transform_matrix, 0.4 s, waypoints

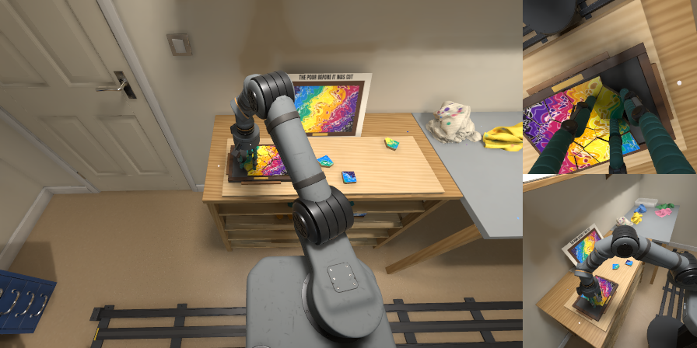R 602 205 62, -1 -1 -100, -30 95 -1, 49. Base. Camera 12 167 814, 58 -2 -82, -3 -100 0
matrix: -0.954 -0.299 -0.007 0.602 -0.299 0.954 -0.008 0.205 0.009 -0.006 -1.000 0.062; gripper: 0.049
base: 0.000 0.000 0.000

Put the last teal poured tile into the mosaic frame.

matrix: -0.954 -0.299 -0.007 0.602 -0.299 0.954 -0.008 0.206 0.009 -0.006 -1.000 0.062; gripper: 0.070
